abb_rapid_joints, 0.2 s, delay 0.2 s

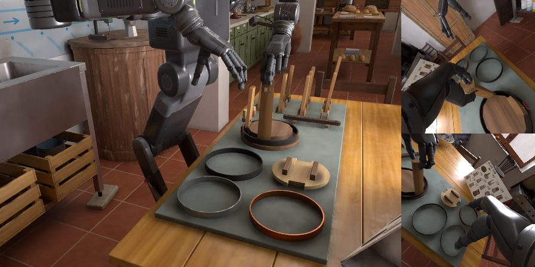R joints 84 89 -80 127 -94 56 -169, 370 -317 1092, 0 1 -100, 87 49 0, 96, tips 15 -12 123, 21 106 124, 4 106 125, -13 107 122, -28 104 102. L joints 129 5 -145 116 124 6 -1, 362 -53 1039, 2 -7 -100, -29 95 -7, 30, tips 15 -24 124, 24 -69 126, 7 -69 125, -10 -40 65, -21 -39 59. Torso joints 390. Base. Camera 876 -950 1315, -61 68 -41, 75 66 -2
T_ROB_R: MoveAbsJ [83.6,89.0,-80.0,127.1,-94.1,56.4,-169.4], vmax, fine, tool0;
T_ROB_R: g_MoveTo 96.0;
T_ROB_R: Set_thumb [15.0,-12.0,123.1];
T_ROB_R: Set_index [21.1,105.6,124.2];
T_ROB_R: Set_middle [4.0,106.3,125.3];
T_ROB_R: Set_ring [-12.5,106.7,121.6];
T_ROB_R: Set_little [-28.1,104.4,102.2];
T_ROB_L: MoveAbsJ [129.5,4.6,-144.8,116.0,124.4,6.3,-1.4], vmax, fine, tool0;
T_ROB_L: g_MoveTo 29.9;
T_ROB_L: Set_thumb [14.8,-24.4,124.3];
T_ROB_L: Set_index [24.0,-69.2,125.6];
T_ROB_L: Set_middle [6.6,-69.4,125.1];
T_ROB_L: Set_ring [-9.7,-40.0,65.2];
T_ROB_L: Set_little [-21.2,-38.5,59.1];
Set_torso [390.1];
Set_base [0.0,0.0,0.0];

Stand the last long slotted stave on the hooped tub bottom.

T_ROB_R: MoveAbsJ [83.6,89.0,-79.9,127.2,-94.2,56.5,-169.2], vmax, fine, tool0;
T_ROB_L: MoveAbsJ [132.5,20.4,-140.2,119.3,122.9,-6.0,0.1], vmax, fine, tool0;
T_ROB_L: g_MoveTo 30.3;
T_ROB_L: Set_thumb [15.0,-24.3,124.4];
T_ROB_L: Set_index [24.0,-70.0,125.6];
T_ROB_L: Set_middle [6.6,-69.5,125.0];
T_ROB_L: Set_ring [-9.7,-40.0,65.9];
T_ROB_L: Set_little [-21.0,-38.6,59.3];
Set_base [0.1,0.1,0.0];
